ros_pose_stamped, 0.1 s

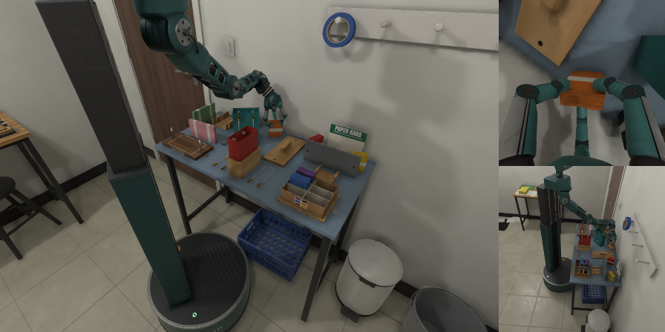R 573 233 84, 17 -8 -98, -56 81 -17, 42, tips 0 -29 152, 24 14 152, -26 15 153. Base. Camera -41 -739 680, 34 72 -61, 90 -44 -2
pose: {position: {x: 0.5729, y: 0.2326, z: 0.0840}, orientation: {x: -0.301, y: 0.949, z: -0.065, w: 0.071}}
gripper: {position: 0.0418}
thumb: {thumb_x: 0.0000, thumb_y: -0.0291, thumb_z: 0.1523}
index: {index_x: 0.0244, index_y: 0.0141, index_z: 0.1522}
middle: {middle_x: -0.0263, middle_y: 0.0152, middle_z: 0.1526}
base: {forward: 0.0000, left: 0.0000, turn_left: 0.000}

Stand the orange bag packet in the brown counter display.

pose: {position: {x: 0.5730, y: 0.2327, z: 0.0842}, orientation: {x: -0.301, y: 0.949, z: -0.065, w: 0.071}}
gripper: {position: 0.0222}
thumb: {thumb_x: 0.0000, thumb_y: -0.0199, thumb_z: 0.1487}
index: {index_x: 0.0120, index_y: 0.0074, index_z: 0.1467}
middle: {middle_x: -0.0124, middle_y: 0.0072, middle_z: 0.1470}
